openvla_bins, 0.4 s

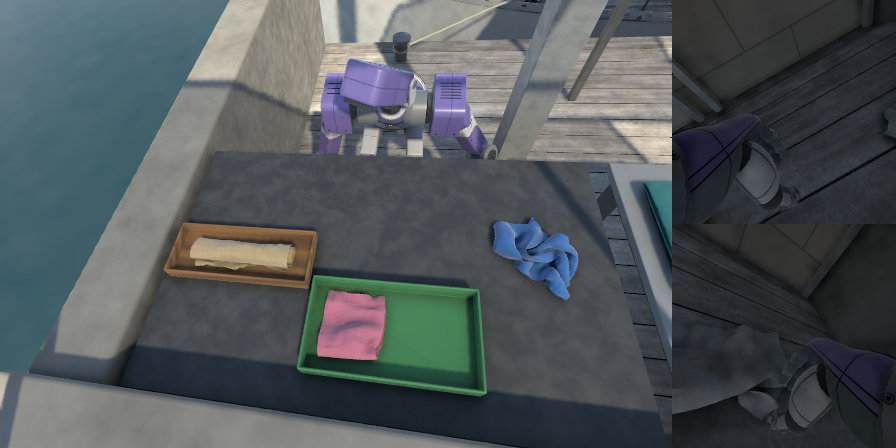R 19 163 1774, 8 55 83, -58 71 -40, 38, tips 15 20 124, 21 73 126, 4 73 126, -13 74 122. L 440 158 1582, -2 43 90, 14 -89 43, 39, tips 15 -20 124, 21 -74 125, 4 -74 125, -13 -74 122. Base. Camera 1647, -11 -52 -85

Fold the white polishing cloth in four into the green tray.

129 133 134 128 128 128 102 128 128 128 128 128 128 128 128 128 128 128 128 128 128 128 128 128 128 105 128 128 128 128 128 128 128 128 128 128 128 128 128 128 128
